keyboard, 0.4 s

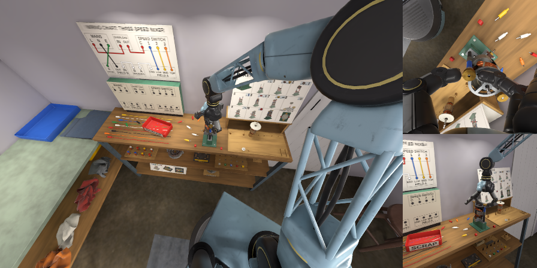R 52 618 497, -1 100 -1, -50 0 87, 29, tips 0 -28 158, 30 125 157, 0 25 160, -30 123 158. Camera 805, 0 81 58, 100 0 0

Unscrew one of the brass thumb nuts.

> w1 q1 x3 thumb 0 2 0 middle 0 -2 0
